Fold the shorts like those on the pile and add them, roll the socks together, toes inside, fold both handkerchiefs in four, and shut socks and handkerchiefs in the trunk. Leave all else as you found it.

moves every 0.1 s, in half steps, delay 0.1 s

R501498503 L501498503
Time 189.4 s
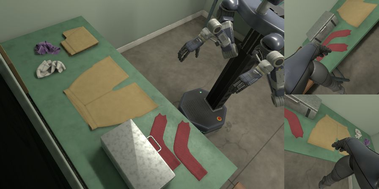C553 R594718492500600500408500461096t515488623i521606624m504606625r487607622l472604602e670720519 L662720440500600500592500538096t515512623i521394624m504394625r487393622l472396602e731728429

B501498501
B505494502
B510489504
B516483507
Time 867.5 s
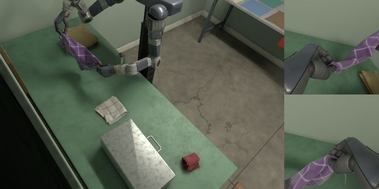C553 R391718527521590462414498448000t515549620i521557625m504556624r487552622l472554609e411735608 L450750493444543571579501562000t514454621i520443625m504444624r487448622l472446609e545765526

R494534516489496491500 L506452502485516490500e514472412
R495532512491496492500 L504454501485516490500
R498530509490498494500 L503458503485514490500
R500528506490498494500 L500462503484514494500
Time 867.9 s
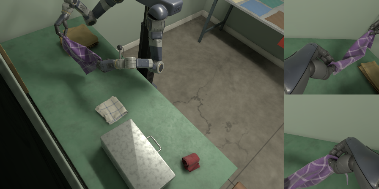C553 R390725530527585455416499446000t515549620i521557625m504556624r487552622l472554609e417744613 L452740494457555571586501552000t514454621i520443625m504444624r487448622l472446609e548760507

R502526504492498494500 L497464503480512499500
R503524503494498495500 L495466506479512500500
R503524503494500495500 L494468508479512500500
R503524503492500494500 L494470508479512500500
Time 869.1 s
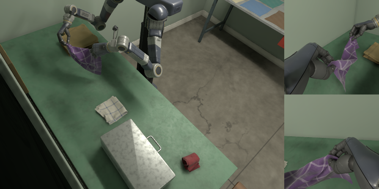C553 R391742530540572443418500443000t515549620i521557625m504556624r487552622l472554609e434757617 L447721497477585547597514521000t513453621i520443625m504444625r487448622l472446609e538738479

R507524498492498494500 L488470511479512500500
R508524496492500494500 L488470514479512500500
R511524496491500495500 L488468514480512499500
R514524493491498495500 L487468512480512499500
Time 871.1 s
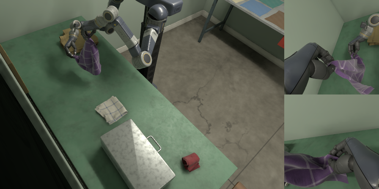C553 R402760522551553433421500439000t515549620i521557625m504556624r487552622l472554609e452764618 L436700504486599503597514482000t513453621i520444625m504444625r487448622l472446609e517705467

hold
hold
hold
hold
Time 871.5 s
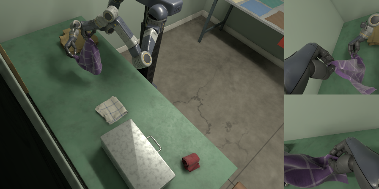C553 R402760522551553433421500439000t515549620i521557625m504556624r487552622l472554609e452764618 L436700504486599503597514482000t513453621i520444625m504444625r487448622l472446609e517705467

hold
hold
hold
hold
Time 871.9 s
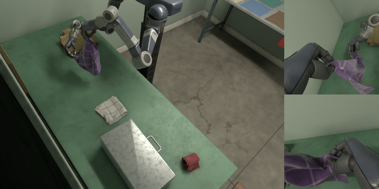C553 R402760522551553433421500439000t515549620i521557625m504556624r487552622l472554609e452764618 L436700504486599503597514482000t513453621i520444625m504444625r487448622l472446609e517705467

hold
hold
hold
hold
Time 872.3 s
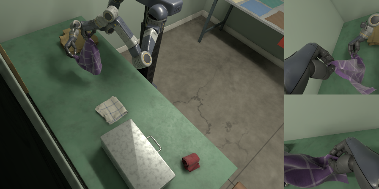C553 R402760522551553433421500439000t515549620i521557625m504556624r487552622l472554609e452764618 L436700504486599503597514482000t513453621i520444625m504444625r487448622l472446609e517705467

hold
hold
hold
hold
hold
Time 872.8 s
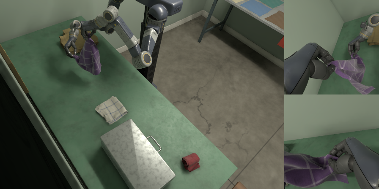C553 R402760522551553433421500439000t515549620i521557625m504556624r487552622l472554609e452764618 L436700504486599503597514482000t513453621i520444625m504444625r487448622l472446609e517705467

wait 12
Rt503517492
Rt502509496i499490496m501496499r500502500l500502500
Rt501494502i499499499m501502500r500507500l500506500
Rt500484504i500504500m500505501r500509500l500508500
Rt500482504i500505500m500506500r500508500
Rt500486503i500505501m500504501r500504500l501505500
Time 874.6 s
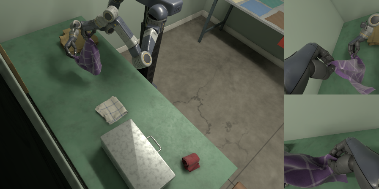C553 R402760522551553433421500439000t515543622i521558625m504558625r487558622l472559609e452764618 L436700504486599503597514482000t513453621i520444625m504444625r487448622l472446609e517705467

Rt500495500i500502500
Rt500499500
Rt500498500i500503500m500503500r500504500l500504500
hold
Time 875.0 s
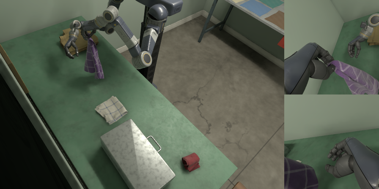C553 R402760522551553433421500439016t515531624i521562625m504562626r487562622l473564609e452764618 L436700504486599503597514482000t513453621i520444625m504444625r487448622l472446609e517705467

hold
hold
hold
hold
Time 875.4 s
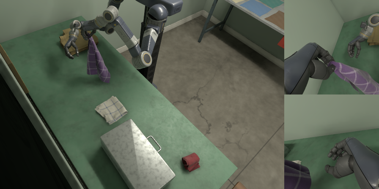C553 R402760522551553433421500439021t515529625i521565625m504565626r487566622l473568609e452764618 L436700504486599503597514482000t513453621i520444625m504444625r487448622l472446609e517705467

hold
hold
hold
R503498500
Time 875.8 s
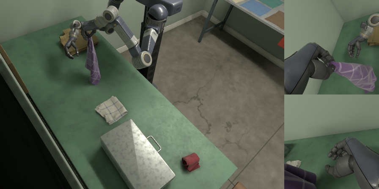C553 R402760522551553433421500439021t515529625i521565625m504565626r487566622l473568609e452764618 L436700504486599503597514482000t513453621i520444625m504444625r487448622l472446609e517705467

hold
hold
hold
hold
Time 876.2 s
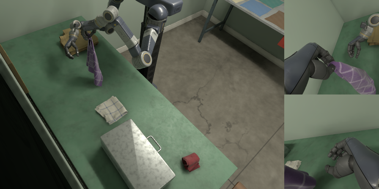C553 R402760521551553433421500439021t515529625i521565625m504565626r487566622l473568609e452764618 L436700504486599503597514482000t513453621i520444625m504444625r487448622l472446609e517705467

hold
R494494513497500497500t500499500i500501500m500501500l500501500 L502496501500508500500e505496497
R488488524494500495500r500501500 L502494501500514500500e501498498
R484488528493500496500 L502492501500516500500
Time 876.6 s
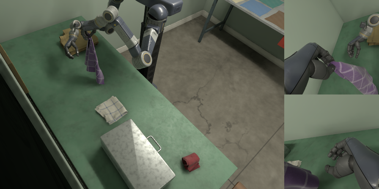C553 R401760522552552433421500439022t515529625i521565625m504565626r487566622l473568609e452764618 L436700504486599503597514479000t513453621i520444625m504444625r487448622l472446609e517705467

R487490528494500498500t500499500i500501500m500501500l500501500 L500492503500518500500
R489492525495500496500t500499500 L502494501500518500500
R492492525494500495500t500498500i500501500m500501500r500501500l500501500 L502494501500518500500
R495494522494500495500t500499500 L502494501500516500500
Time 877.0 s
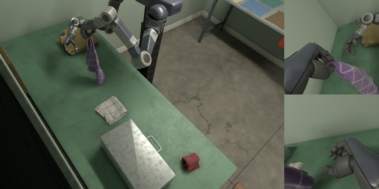C553 R398757528553548430421500439024t515528625i521566625m504566626r487567622l473569609e452764619 L436698504487599505593514467000t513453621i520444625m504444625r487448622l472446609e516705467

R497496519494500495500 L503494503500516500500
R500498516495500496500 L503494503500518500500
R501500514495502496500m500501500 L502494501500518500500
R501500514493502496500 L502494501500516500500
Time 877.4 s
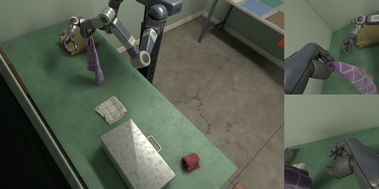C553 R397756532555543428420500439025t515527625i521567625m504567626r487568622l473569609e453765619 L436697504488599507588514455000t513453621i520444625m504444625r487448622l472446609e514705468

R501502514493502496500 L502494501500516500500
R504504514495502496500 L500496503499518502500
R504502514495502496500t500499500i500501500l500501500 L500496503499518502500
R504504514495502496500 L500496503500516500500
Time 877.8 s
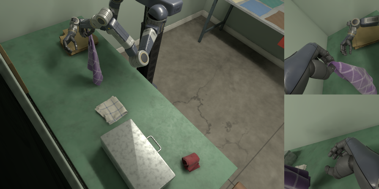C553 R397757534555538425419500441026t515527625i521567625m504568626r487568622l473569609e457765620 L436696504488599508582514444000t513453621i520444625m504444625r487448622l472446609e512705468

R507506514495500496500 L500496503500516500500
R507506514493500496500 L500496506500518500500e490490502
R507506514493502496500 L499496504500518500500
R507508514495502496500 L500496503500516500500
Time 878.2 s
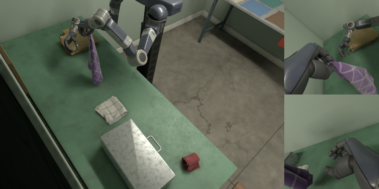C553 R398758537555533423419500441027t515526625i521568625m504568626r487568622l472570609e460766620 L436696504489599509573514434000t513453621i520444625m504444625r487448622l472446609e510704469

R510510513495502496500r500501500 L499496504500516500500
R511512512494502495500 L499496504500516500500
R511512512494502495500 L500496506500518500500
R511514512495502496500 L500496506500518500500
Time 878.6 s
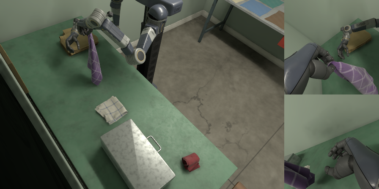C553 R400760539555528421418500443027t515526625i521568625m504568626r487569622l472570609e464766620 L435695505491599511565514425000t513453621i520444625m504444625r487448622l472446609e507703470

R511514512494502498500 L499498504500516500500
R508508506 Li500516494
hold
Lr500501500
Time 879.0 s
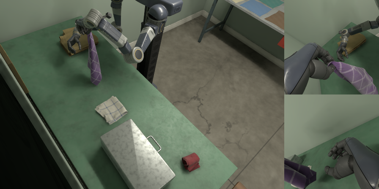C553 R401763541554524419417500444027t515526625i521568625m504568626r487569622l472570609e468767620 L434695505492599512556515419000t513453621i521444625m504444625r487448622l472446609e504702471

Lt505480490l501501500
hold
Lm500507497
hold
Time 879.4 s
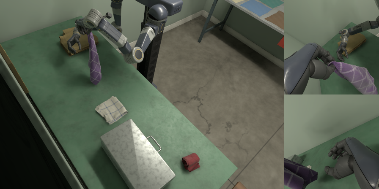C553 R402763541554524419417500444027t515526625i521568625m504568626r487569622l472570609e468767620 L435695505492599512556514419000t514453621i522445625m504444625r487449622l473447609e504702471

hold
Lt504479490i498515493m501507497
hold
hold
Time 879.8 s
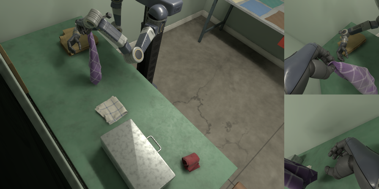C553 R402763541554524420417500444027t515526625i521568625m504568626r487569622l472570609e468767620 L435695505492599512556514419000t514453621i522445625m504444625r487449622l473447609e504702471

R503500503
hold
Lr500501500
Li497516493
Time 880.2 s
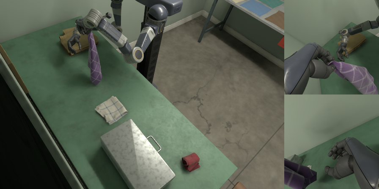C553 R402763541554524419417500444027t515526625i521568625m504568626r487569622l472570609e469767620 L435695505492599512556514419000t514452622i523445625m504444625r487449622l473447609e504702471

hold
hold
hold
hold
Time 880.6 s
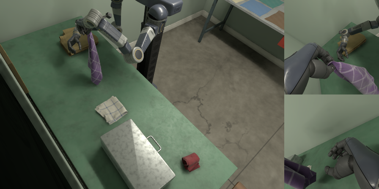C553 R402763541554524419417500444027t515526625i521568625m504568626r487569622l472570609e469767620 L435695505492599512556514419000t513452622i520445625m504444625r487450622l473447609e504702471

hold
hold
L502498501500502500500
hold
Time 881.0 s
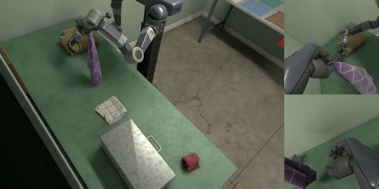C553 R402763541554524420417500444027t515526625i521568625m504568626r487569622l472570609e469767620 L435695505492599512556514419000t513452622i520445625m504444625r487450622l473447609e504702471

hold
hold
L503500503
hold
hold
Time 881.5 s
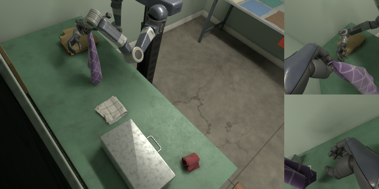C553 R402763541554524420417500444027t515526625i521568625m504568626r487569622l472570609e469767620 L435695506492599512556514418000t513452622i520445625m504444625r487450622l473447609e504701471

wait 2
R502500504500498500500 L502498504500506500500
R504502508498496499500 L502498510500514500500
R504504511 L501498511499518502500e493486502
R504504511498498499500 L502498510497518500500e494480500
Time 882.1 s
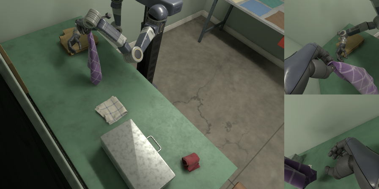C553 R402763542556523420418500443027t515526625i521568625m504568626r487569622l472570609e468767620 L435695506493599513552515416000t513452621i520445625m504444625r487450622l473447609e503701472

R504502511498498499500 L504498508498518499500e493482502
R505502510498496499500 L505500510500518500500e493486502
R505504510498496499500 L502498510500518500500e495488503
R505504510498498499500 L502500510500518500500e492484504
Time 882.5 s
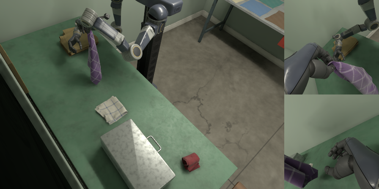C553 R403764544558522421419500441027t515526625i521568625m504568626r487569622l472570609e468767620 L435695508494599512539514409000t513452621i520445625m504444625r487450622l473447609e502697472

R505502510498498499500 L502500510500518500500e492484504
R505502507498498499500 L502498510500518500500e490484505
R505502507498498499500 L502498510500518500500e490482505
R508502506498496499500 L504498508500516500500e492482504
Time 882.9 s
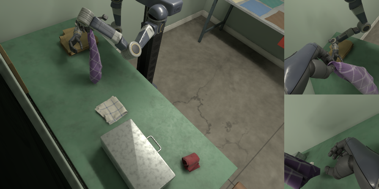C553 R403765546559520422420500440027t515526625i521568625m504568626r487569622l472570609e469767620 L435695510496599513527514405000t512452621i520445625m504444625r487450622l473447609e500694473

R508504506 L504500508500516500500e488488505
R506502505498498499500 L502500510500518500500e488484508
R506502505 L502498510500518500500e488482508
R506504505498500499500 L504498508500518500500e488482508
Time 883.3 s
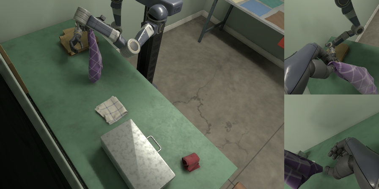C553 R404766547561519423421500438027t515526625i521568625m504568626r487569622l472570609e469767620 L435695512498599514514514402000t512452621i520445625m504444625r487450622l473447609e498691474

R509502505498498499500 L504500508500518500500e487488510
R509502505498498499500 L504500508500518500500e487486510
R506502505 L501502508500518500500e485486511
R506502505498500499500 L501502508500518500500e485482511
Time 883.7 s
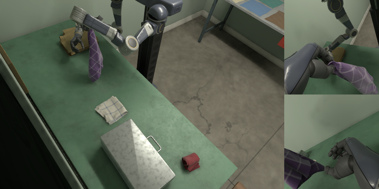C553 R406766548562517423422501437027t515526625i521568625m504568626r487569622l472570609e470766619 L435695513500599514500514401000t512452621i520445625m504444625r487450622l473447609e496687475

R506502505497498497500 L504502508500518500500e489482509
R506502505 L504500508499518502500e489476509
R506502505 L502500510499518502500e495468509
R506502505498498499500 L502500510500516500500e498460509
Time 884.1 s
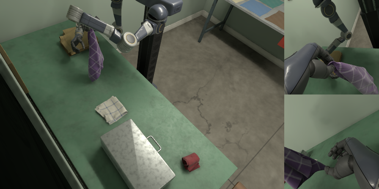C553 R407767549562515423422501437027t515526625i521568625m504568626r487569622l472570609e471767619 L435696515502599513487514402000t512452621i520445625m504444625r487450622l473447609e494683477

R506502505 L504502508500516500500e497454510
R506502505 L502502507500516500500e496456515
L502498504500510500500
R503500500
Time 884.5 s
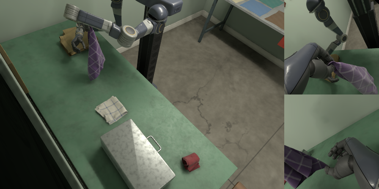C553 R408768550563514424423501436027t515526625i521568625m504568626r487569622l472570609e471767619 L435696516504599513474514404000t512452621i520445625m504444625r487450622l473447609e494674479

hold
hold
hold
hold
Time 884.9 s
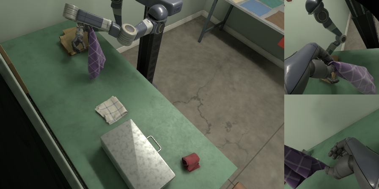C553 R408768550563514424423501436027t515526625i521568625m504568626r487569622l472570609e471767619 L435696516504599513473514405000t512452621i520445625m504444625r487450622l473447609e493673480

hold
hold
hold
hold
